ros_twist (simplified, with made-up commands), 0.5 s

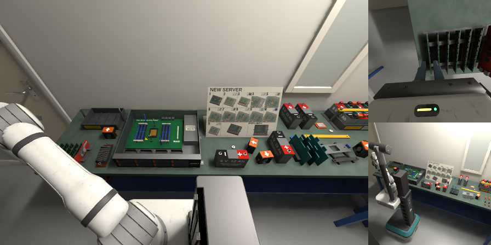R 649 -380 73, -1 0 -100, -100 1 1, 18. Base. Head -90 46. Camera -76 69 737, 0 -70 -72, -100 0 0

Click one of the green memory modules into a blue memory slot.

twist: {linear: {x: -0.002, y: -0.015, z: -0.081}, angular: {x: 0.00, y: 0.00, z: 0.02}}
gripper: {position: 0.018}
cmd_vel: {linear: {x: 0.000, y: 0.000}, angular: {z: 0.000}}
head: {pan: 0.00, tilt: 0.00}
